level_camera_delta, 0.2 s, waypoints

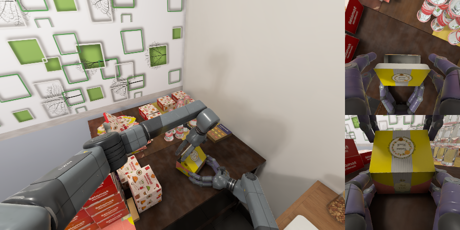R 152 783 542, -77 13 62, 63 0 78, 132, tips 22 -76 178, 22 75 178, -22 75 177, -22 -76 177. L 88 676 593, -26 94 22, 63 -1 78, 129, tips 22 74 176, 22 -74 176, -22 -78 175, -22 78 175. Camera 822, 0 60 80, 100 0 0

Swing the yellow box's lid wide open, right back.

R500500500500500500485t500512502i500479503m500481503r500522503 L516482487499500500499t500500500i500500500m500514503r500487503
